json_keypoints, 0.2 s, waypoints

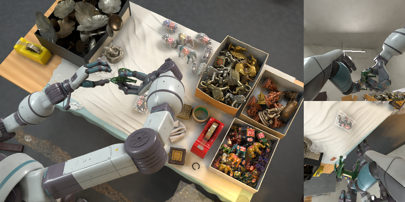R 681 -212 341, -21 98 0, -49 -11 -87, 22, tips 23 37 153, 30 82 155, 6 76 154. L 655 -142 356, 65 -68 -34, -49 -2 -87, 47, tips 22 -24 153, 30 -91 155, 6 -92 154. Camera 199 -725 1680, 31 23 -92, 52 -86 -4
{"right": {"points": [706.5, -328.8, 341.7, 691.2, -209.2, 359.2, 670.9, -213.8, 323.2], "thumb": [22.7, 36.8, 152.8], "index": [30.4, 82.0, 154.8], "middle": [5.9, 75.7, 154.1]}, "left": {"points": [577.7, -59.7, 396.7, 638.9, -142.4, 326.5, 671.4, -140.9, 384.9], "thumb": [21.7, -24.2, 153.3], "index": [29.7, -91.3, 154.9], "middle": [6.0, -91.5, 154.4]}}

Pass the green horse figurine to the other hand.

{"right": {"points": [706.5, -330.1, 341.6, 687.8, -211.4, 353.0, 674.6, -214.3, 329.5], "thumb": [23.6, 51.8, 148.8], "index": [29.4, 67.0, 149.8], "middle": [5.9, 74.5, 153.7]}, "left": {"points": [599.0, -80.5, 381.6, 658.9, -165.5, 313.0, 691.9, -162.8, 370.8], "thumb": [21.7, -24.5, 153.3], "index": [29.7, -91.1, 154.9], "middle": [5.9, -91.1, 154.5]}}
